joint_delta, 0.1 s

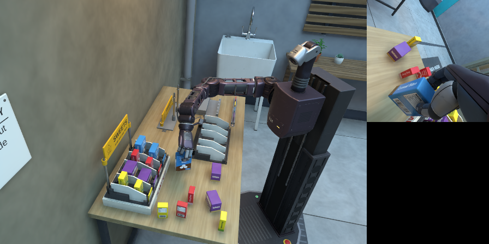R joints 89 21 -87 74 99 -55 -41, 590 39 166, 25 -2 -97, 7 100 0, 25, tips 13 20 104, 20 57 105, 5 57 105, -8 34 48, -18 34 44. Torso joints 674. Base. Camera 881 847 965, -27 -77 -58, -95 30 4

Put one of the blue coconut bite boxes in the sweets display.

R473589550595591413318485t501517495i499492498m500491497r499501500l500500500 B500500500
